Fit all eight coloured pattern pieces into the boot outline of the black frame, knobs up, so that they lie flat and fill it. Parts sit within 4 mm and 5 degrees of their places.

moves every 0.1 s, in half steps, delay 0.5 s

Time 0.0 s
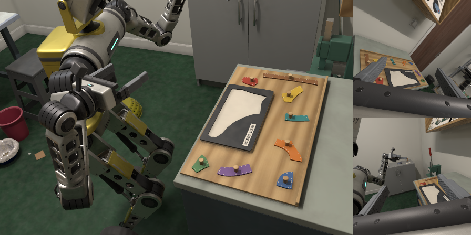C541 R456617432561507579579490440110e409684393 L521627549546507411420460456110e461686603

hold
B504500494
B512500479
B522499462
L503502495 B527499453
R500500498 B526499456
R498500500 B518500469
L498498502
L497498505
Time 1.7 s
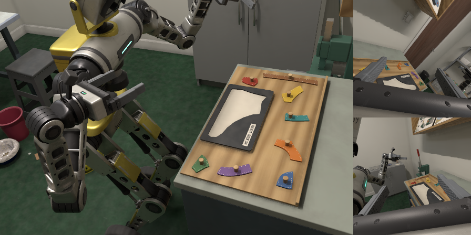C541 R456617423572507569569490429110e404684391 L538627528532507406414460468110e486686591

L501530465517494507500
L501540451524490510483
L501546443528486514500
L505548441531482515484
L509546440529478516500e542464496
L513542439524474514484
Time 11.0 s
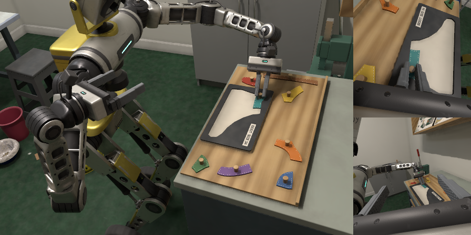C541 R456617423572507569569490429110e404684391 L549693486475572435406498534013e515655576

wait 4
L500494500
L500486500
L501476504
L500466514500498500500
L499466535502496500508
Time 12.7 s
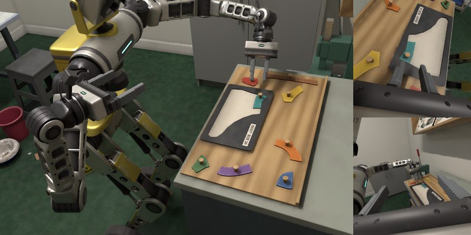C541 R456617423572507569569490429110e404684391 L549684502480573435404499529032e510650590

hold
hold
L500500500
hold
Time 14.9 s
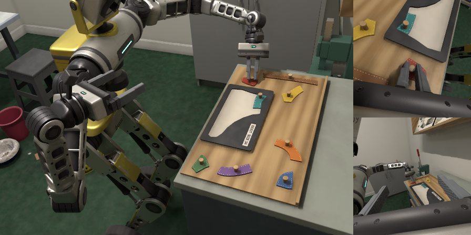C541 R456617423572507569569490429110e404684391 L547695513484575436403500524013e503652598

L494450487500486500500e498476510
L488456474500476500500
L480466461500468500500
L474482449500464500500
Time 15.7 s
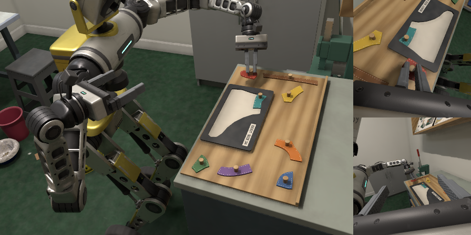C541 R456617423572507569569490429110e404684391 L544683508495575434400500508013e503647601

L469500444498462500500
L469500444500464502500
L469500444500462500500
L469500446500462500500e537512427
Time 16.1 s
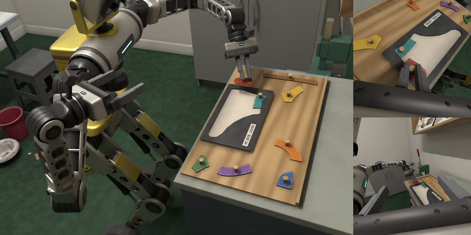C541 R456617423572507569569490429110e404684391 L538682496514576436402501480013e505647598

L469500446500462500500
L469498446500462500500
L467500446498462500500
L467502446498462500500
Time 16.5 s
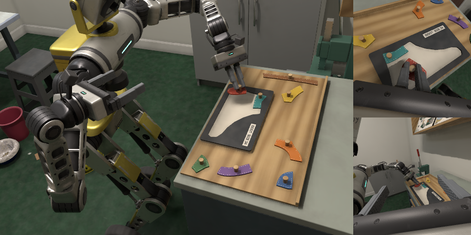C541 R456617423572507569569490429110e404684391 L531682484530575442411500454013e511649588

L467504446500462500500
L467508446502462500500
L466512449500462500500e497492387
L466512453500462500500e494472396
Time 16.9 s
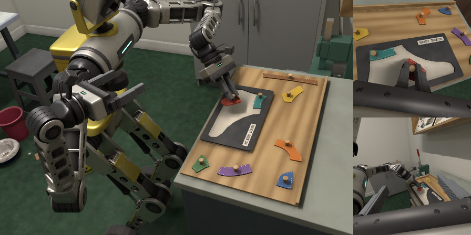C541 R456617423572507569569490429110e404684391 L524682472545575452427500432013e518653568

L471510458500464500500e487466403
L479508471500472500500e487472431
L489506483500480500500e489480455
L495504493e495486479
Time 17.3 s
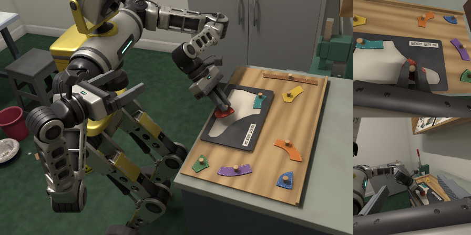C541 R456617423572508569569490429110e404684391 L517684461557575467449500414013e519654543

L497502496500496502500e498486490
hold
L500500500
hold
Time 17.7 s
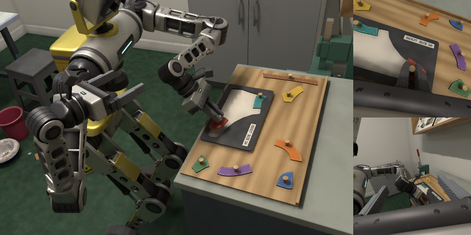C541 R456617423572507569569490429110e404684391 L512686454563575480470500405013e516648527

hold
L498508500e500496498
L496516503498500500500e500496500
L498522500e500494498
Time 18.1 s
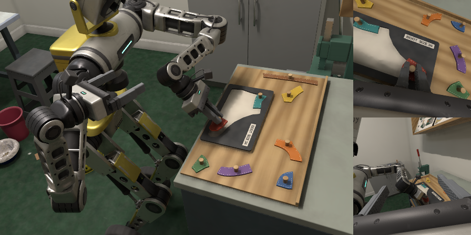C541 R456617423572507569569490429110e404684391 L512686454563575481471500404013e516646525

L500524502e500494498
L500520500e499490496
L500514500e499488496
L497508496e499488494
L497506496500502500500e499488494
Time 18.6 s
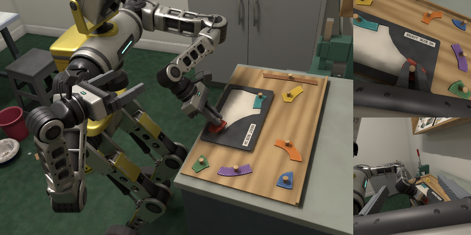C541 R456617423572507569569490429110e404684391 L512689454563575480471500404013e516646526

L497504496
L498504498500502502500
hold
hold
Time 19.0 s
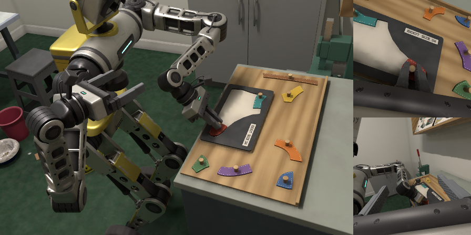C541 R456617423572507569569490429110e404684391 L511692454563575480471499404013e516643525

L500502500500500500514
L500502500500500500511
hold
hold
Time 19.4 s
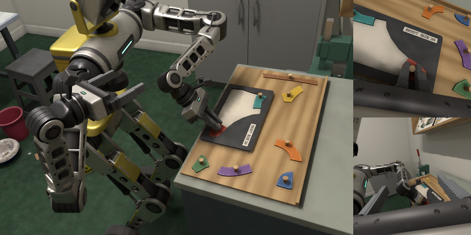C541 R456617423572507569569490429110e404684391 L511693453563575480469500405013e516642525

L500496500
L500488500
L500476498500504500500
L497466494500510500500
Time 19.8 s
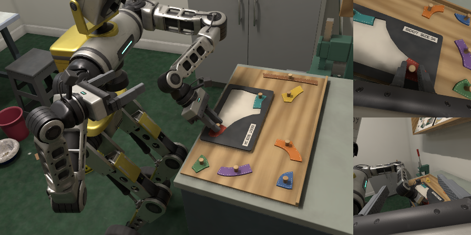C541 R456617423572507569569490429110e404684391 L511693453563575480469500405024e516643524

L492464485500518500508
L486472472500528498500
L480482463500536498500
L475492459500538498500
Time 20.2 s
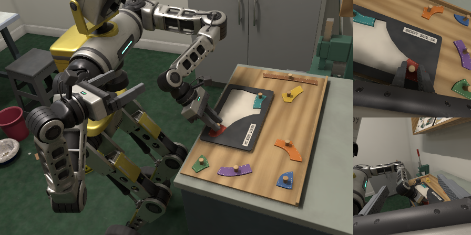C541 R456617423572507569569490429110e404684391 L511691453562575479468500405024e516641525

L475498457498538500500
L473500458498538500500
L473500458500538500500
L473502458500538498500
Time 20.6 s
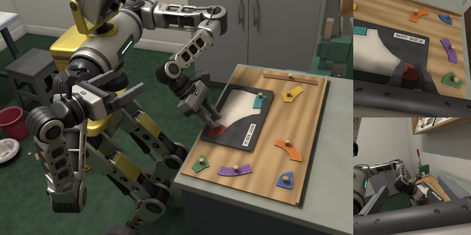C541 R456617423572507569569490429110e404684391 L508685448558575467451500413032e517637525

L473502458498538498500e500494498
L473504458498538500500
L474504460498538500500
L474506464498538500500
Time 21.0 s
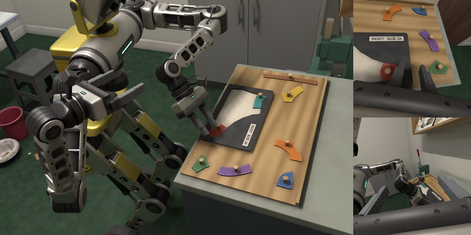C541 R456617423572507569569490429110e404684391 L502684439547575452428500430032e517637525

L477506471500534500500
L485504480500526500500
L490502487498518500500
hold
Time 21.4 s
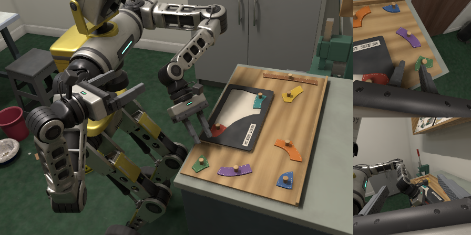C541 R456617423572507569569490429110e404684391 L497685430532574440412500453032e516637524

L500500500
hold
hold
L501506496
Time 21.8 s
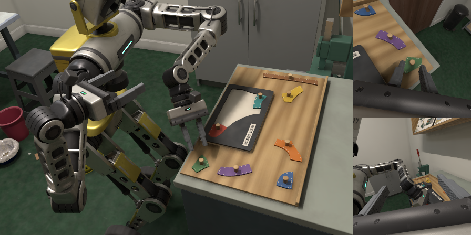C541 R456617423572507569569490429110e404684391 L493686425519573435404500472032e516637524

L503514491
L505524483
L509530476
L507532479
L506528485
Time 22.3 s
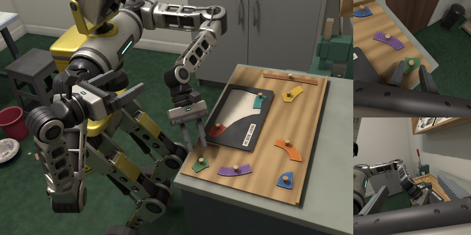C541 R456617423572507569569490429110e404684391 L493686425519573434404500472032e516638524

L503518491
L502508498
L500504500
hold
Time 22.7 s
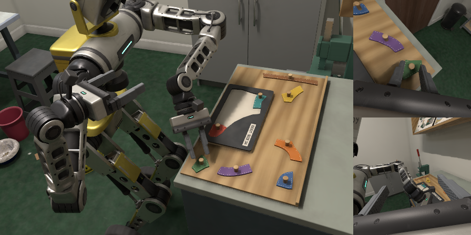C541 R456617423572507569569490429110e404684391 L495692420519573435404500472032e515642521

L500500500
L500498500500500500468
hold
L500500500
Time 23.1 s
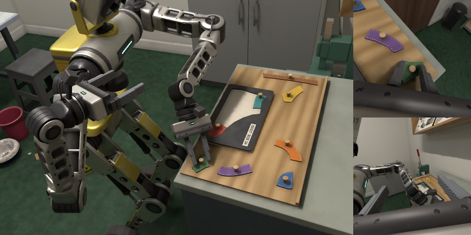C541 R456617423572507569569490429110e404684391 L495695419519573434404500472032e514643520

hold
L500498500
L500488500e499486496
L500474502
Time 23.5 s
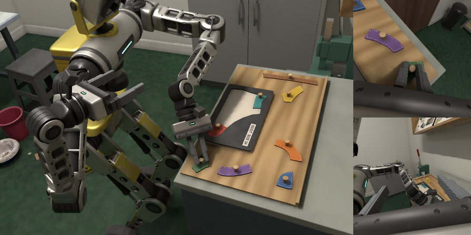C541 R456617423572507569569490429110e404684391 L495695419519573434404500472013e514643520

L505460509500498500500
L514452522500496500500
L527456544500494500500
L541468567502490500500
L549484583500488500500e525482583
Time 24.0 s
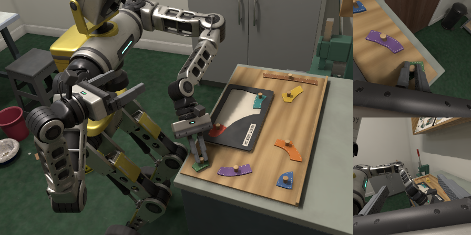C541 R456617423572507569569490429110e404684391 L495692419519573434404500472013e514641520

L555496593500490500500e520488592
L557506596500490500500e516498601
L557510594502488500500e509504600
L552514589502488500500e502506595
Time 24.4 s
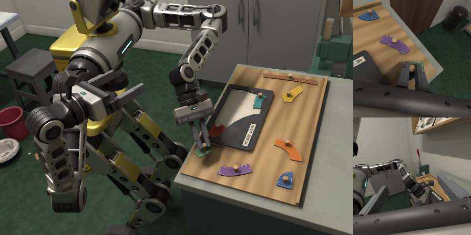C541 R456617423572507569569490429110e404684391 L500683429522573436405500468013e518636529

L547514580500490502500e495502586
L533512558500492502500
L519506533500494500500
L509504517
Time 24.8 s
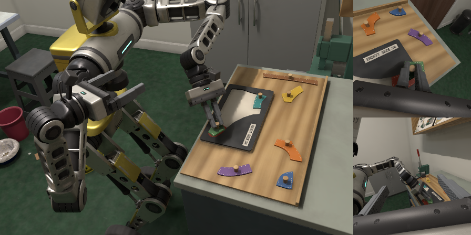C541 R456617423572507569569490429110e404684391 L512683449528573438408500460013e522635551

L505502507
hold
hold
hold
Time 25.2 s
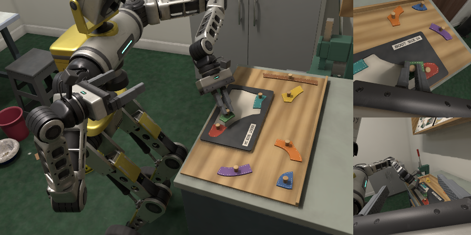C541 R456617423572507569569490429110e404684391 L520686461531573439411500454013e521636564

L500508500
L500516500502498500500
L500524500
L500524500
L500520500
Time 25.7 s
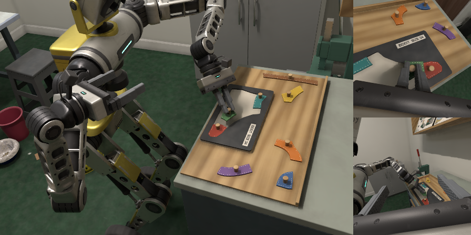C541 R456617423572507569569490429110e404684391 L521686462531573440411500454013e521636565

L502514500
L502510498
L499506496
L499504496
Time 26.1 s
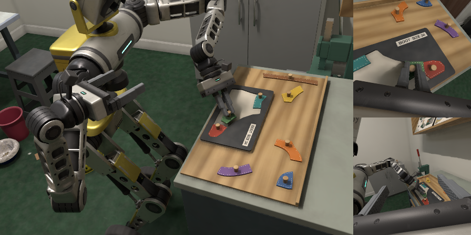C541 R456617423572507569569490429110e404684391 L521690462532574440412500453013e521639564

hold
hold
L500502500500500500514
L500502500500500500511
